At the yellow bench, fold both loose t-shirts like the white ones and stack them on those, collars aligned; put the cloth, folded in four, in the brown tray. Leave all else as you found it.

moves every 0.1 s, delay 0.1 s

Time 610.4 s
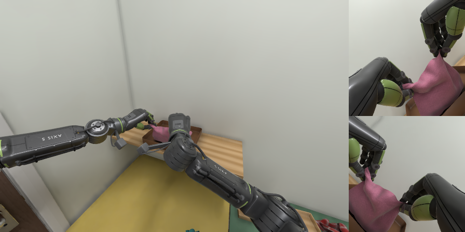C526 R503573365508568573494427568000t516541625i522554626m504550627r488547622l472549609e564597295 L477574376548568556447573457000t515460624i523448626m503452626r487453621l473451609e388552287 E505525

R498507490496500502500 L497506490497500501500
R498507490497500501500 L497507490497500502500
R498506490497500501500 L497506491497500502500
R500503494 L499503494498500501500
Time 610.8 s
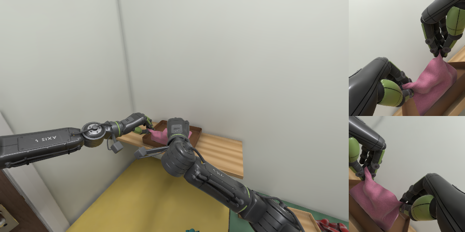C526 R501577361506572570496431572000t516541625i522554626m504550627r488547622l472549609e563599294 L475578373546572552445570453000t515460624i523448626m503452626r487453621l473451609e386549285 E505525

hold
hold
hold
hold
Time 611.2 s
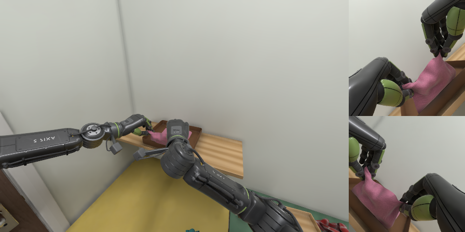C526 R501577360506573569496431573000t516541625i522554626m504550627r488547622l472549609e563600294 L475579372546572551445569452000t515460624i523448626m503452626r487453621l473451609e386548284 E505525

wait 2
R501499498
R501499499
R503500503499500500500 L503500503
R505502507499500501500 L505501507499500501500
R506503509499500501500 L506502509498500501500
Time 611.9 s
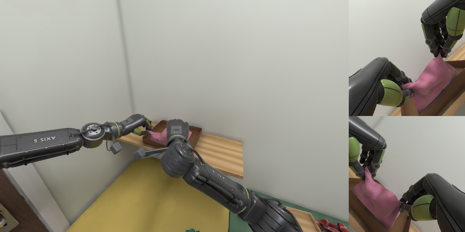C526 R501578361506573568496432573000t516541625i522554626m504550627r488547622l472549609e563600294 L475579373546572551445569453000t515460624i523448626m503452626r487453621l473451609e387548285 E505525

R506503509499500501500 L506502510
R506502509499500501500 L505503509499500501500
R505502509498500500500 L504502508499500501500
R505502508 L504502508
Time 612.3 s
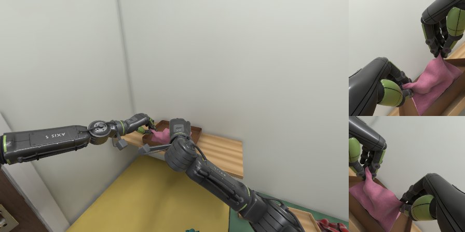C526 R503580365505574567498433574000t516541625i522554626m504550627r488547622l472549609e564600294 L477581377545574550444567451000t515460624i523448626m503452626r487453621l473451609e390548288 E505525

R505501507499500501500 L504501508499500500500
R505502507 L505501507499500501500
R505502507 L505501507499500501500
R506502507499500500500 L505501507
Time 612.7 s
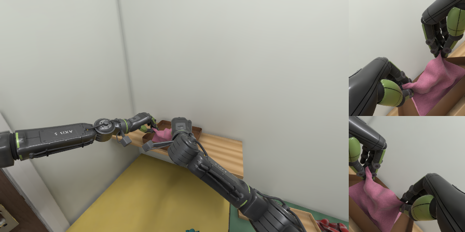C526 R505581370505576565498435576000t516541625i522554626m504550627r488547622l472549609e564600294 L479582381545575548444566450000t515460624i523448626m503452626r487453621l473451609e393549292 E505525

R505501508e504496501 L504501507499500500500
R505501508499500501500 L503501507499499501500
R504501507 L504501506499500501500
R503501503 L503500503
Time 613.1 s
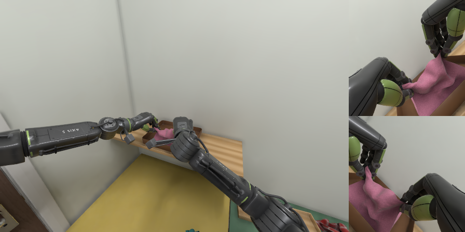C526 R506582374504577564498436577000t516541625i522554626m504550627r488547622l472549609e565599294 L480583385544577547443564449000t515460624i523448626m503452626r487453621l473451609e396549294 E505525

hold
hold
hold
R503500502499500500500 L503500502500499500500
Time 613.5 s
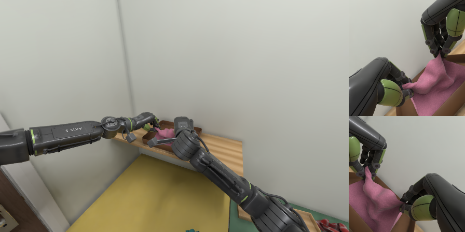C526 R507583375504577564498436577000t516541625i522554626m504550627r488547622l472549609e565599294 L481584386544577546443564448000t515460624i523448626m503452626r487453621l473451609e397549295 E505525

R506502506 L505502505499499501500
R507503508499499501500 L505503506
R506504508499499501500 L504502507499500500500
R505504508499500501500 L505502506499500500500
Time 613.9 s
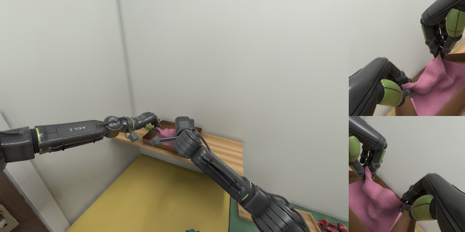C526 R508584377503578563498437578000t516541625i522554626m504550627r488547622l472549609e566599294 L482585388543578546443563447000t515460624i523448626m503452626r487453621l473451609e400549297 E505525

R505503507499500501500 L504502506499499501500
R505502507499499500500 L504503505499499501500
R507503507499499500500 L505502505499499501500
R507503508499500501500 L505502506
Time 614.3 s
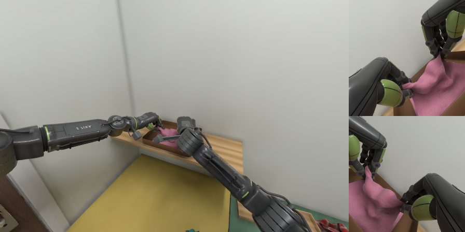C526 R510586381502579561498439579000t516541625i522554626m504550627r488547622l472549609e567599294 L484587391542579545443562446000t515460624i523448626m503452626r487453621l473451609e403550299 E505525

R506504508499500501500 L505502506499500501500
R505503507498499501500 L504503506498500501500
R506503507497500501500 L504502505497499501500e510504507
R506503507497500501500 L505503505497499501500e512503508
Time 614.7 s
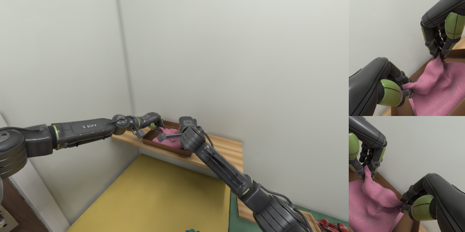C526 R512589385501581559498441581000t516541625i522554626m504550627r488547622l472549609e567598294 L485588395541580543442560444000t515460624i523448626m503452626r487453621l473451609e407550302 E505525

R506503507498499501500 L505503506497499501500
R506504507498499501500 L505503505497500501500
R506504508497500501500 L505503505498500502500
R506504508497500501500 L504503506498499502500
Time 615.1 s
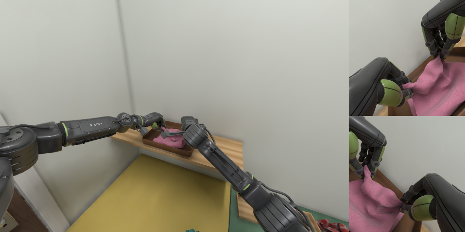C526 R514591389499583556499444583000t516541625i522554626m504550627r488547622l472549609e567597295 L487590397540583539442556441000t514459624i523448626m503452626r487453621l473451609e411550304 E505525

R506504507497500501500 L505503506497499501500
R506504507497499502500 L505503505497500501500
R505503507498499502500 L504503504497500501500
R504501503 L503501502
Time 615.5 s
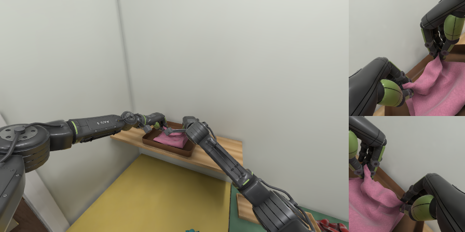C526 R516593393497586552499448586000t516541625i522554626m504550627r488547622l472549609e567595295 L489593401538585536441552438000t514459624i523448626m503452626r487453621l473451609e416550307 E505525

hold
hold
hold
R501499499 L500498499
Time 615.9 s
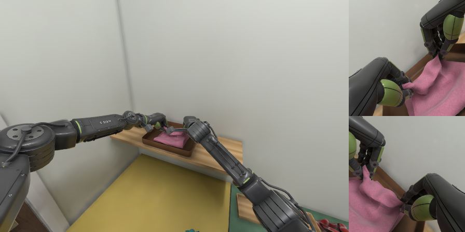C526 R517594394496586551499449586000t516541625i522554626m504550627r488547622l472549609e567595295 L489593401538586534441551437000t514459624i523448626m503452626r487453621l473451609e418550307 E505525

hold
R502500500499500500500 L501500500500500501500
R502501502498500500500 L501501502499500501500
R503502503497500501500 L501501503497500501500
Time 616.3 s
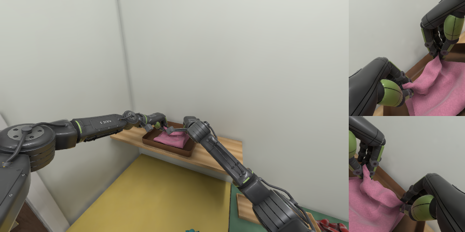C526 R517594394496586550499450586000t516541625i522554626m504550627r488547622l472549609e567595295 L489593402537586534441551437000t514459624i523448626m503451626r487453621l473451609e418550307 E505525

R504502503497500501500 L500502504497500501500
R504502503497500501500 L500502504498500502500
R504502504497500501500e499493503 L500502503498500502500
R504502503497500501500e499493503 L500502503497500501500
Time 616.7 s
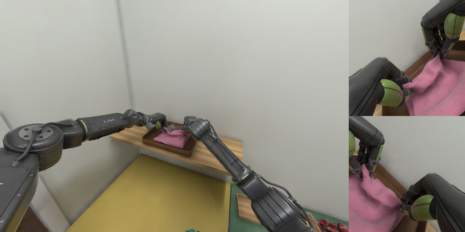C526 R517596396495589546500454589000t516541625i522554626m504550627r488547622l472549609e565593296 L489595404536588531440547435000t514459624i523448626m503451626r487453621l473451609e422551309 E505525

R504503502497500502500e498495502 L500503503496500502500
R504504502496500502500 L501503503496500502500
R505504502496500501500 L501504503496499502500
R505502501497501501500 L500503501497499502500
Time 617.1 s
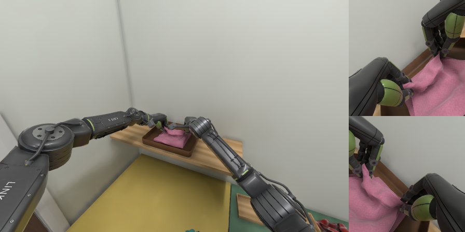C526 R518598398492591541501458591000t516541625i522554626m504550627r488547622l472549609e565591297 L490597406534590526439542433000t514459624i523447626m503451626r487453621l473451609e427552310 E505525

R503500500 L499500499499500501500
hold
hold
hold
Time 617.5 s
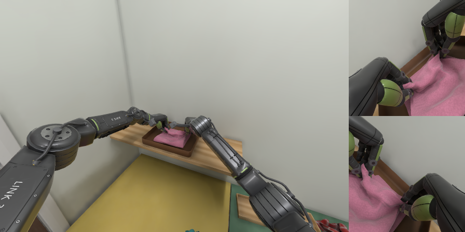C526 R518599398492592539502461592000t516541625i522554626m504550627r488547622l472549609e564591297 L490598406533592523439539431000t514459624i523447626m503451626r487453621l473451609e429553311 E505525

R503499500499500500500 L500500500499500501500
R504500501497500501500 L501500501497500501500
R504500502497500501500 L502501501497500502500
R503500501497500501500 L502501500497500502500
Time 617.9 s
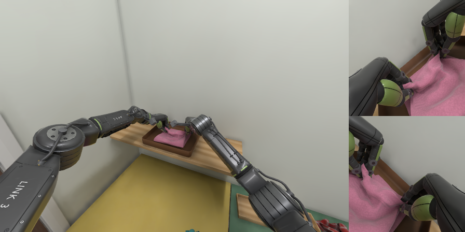C526 R519599399491593536502464593000t516541625i522554626m504550627r488547622l472549609e564590298 L491598407532592520438537430000t514459624i523447626m503451626r487453621l473451609e431553312 E505525

R502500500 L501500499
hold
hold
hold
R502498500t501517493i498490496m500494496r499502500l500502500 L501498499t502485495i497511496m501503498r500498500l499498500
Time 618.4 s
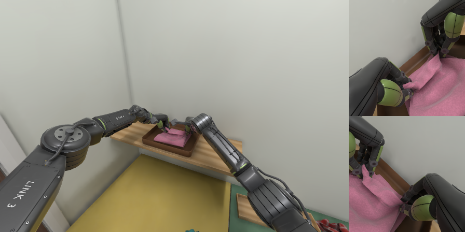C526 R519600400490593534502466594000t516541625i522554626m504550627r488547622l472549609e563588298 L491599408531593518438534430000t514459624i523447626m503451626r487453621l473451609e435554312 E505525

R502498501t500504497i499500498m500505498r500507500l499507501 L502498500t501498498i498500499m501494499r499490501l498491501
R502498502t499489500i500513501m500513500r499517501l499518501 L503498500t501512500i498488499m501487500r499485501l498483501
R502497502t499483500i500514500m501515500r500518500l500517500 L503497500t501517501i499485499m500484500r500483500l500481500
R501497501t499481500i500513499m501513499r501512500 L503497499t500518501i499484499m500488500l501488499
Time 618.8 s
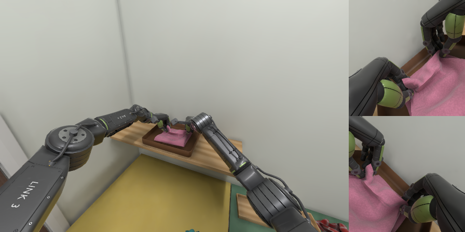C526 R519600401490593534502466594007t515538624i521561626m504558626r487557622l471560610e562588299 L491599409531593518438534429006t515463624i521442626m504442625r486442622l471439610e436555312 E505525

R500497501t500490500i500506499m500509499r501508499l501508499 L503497499t500509501i500492500m500491500r501491499l501494499
R500497501i500502500r500505500 L503498499t500503500l501497499
R500497501 L503498499
R501498501i500499500 L503498499
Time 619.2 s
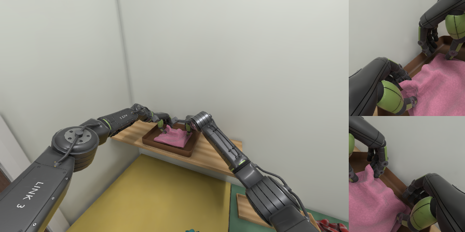C526 R519599402490593535502466594031t515524624i521570626m504569625r488569622l472571609e561586299 L492598410531593518438534430030t515476625i521430626m504431625r487431621l472430609e439556313 E505525

R501498501 L502497499l500499500
L502498498
R500498499 L501498497
hold
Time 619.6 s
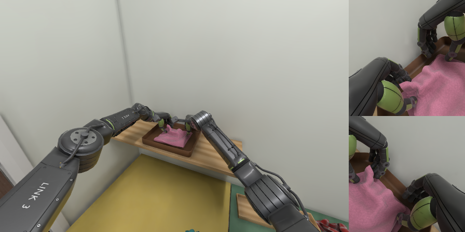C526 R519599403490593534502466594031t515524624i521569625m504569625r487569622l472572609e561585299 L493598410531593518438534430030t515476625i521430626m504431626r488430621l472428609e442557313 E505525

hold
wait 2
R502495498 L500498498503499498500
R502492497501499500500 L500498500505498497500
R501490496 L500497501505498496500
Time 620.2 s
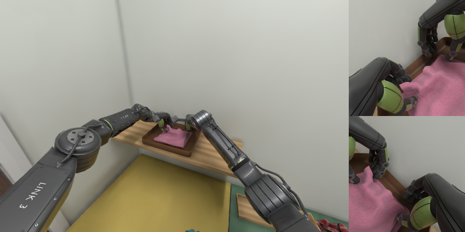C526 R520597403490593535502465594031t515524624i521569625m504569625r487569622l472572609e560585299 L493598411532592521439537430030t515476625i521430626m504431626r488430621l472428609e440557313 E505525

R501491496501499501500 L501497501505498496500
R501490497502499501500 L501498501506497496500
R501491496 L501498501506497496500
R501491495502500500500 L500498501504498497500
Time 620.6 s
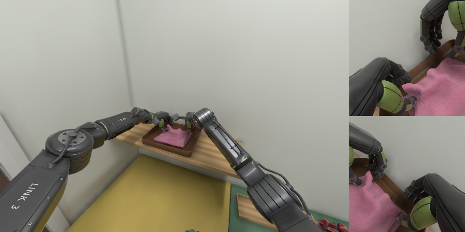C526 R520594402489592537501463593031t515524624i521569625m504569625r487569622l472572609e562585299 L493597413537588530445547431030t515476625i521430626m504431626r488430621l472428609e436557313 E505525

R502491494502500500500 L500498501504499497500
R502492493502500500500 L500498501504499497500
R502492494502500500500 L501498501504499497500
R502492494 L501499501504499498500
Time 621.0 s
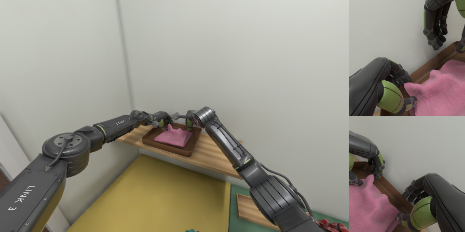C526 R520590400489591539501461592031t515524624i521569625m504569625r487569622l472572609e564585299 L493596415540584536448553433030t515476625i521430626m504431626r488430621l472428609e433560312 E505525

R502491493502499500500 L501499501504499498500
R501491493 L501498501504499497500
R502492494502500500500 L501499501504498497500
R502492494502500500500 L500498501504498498500
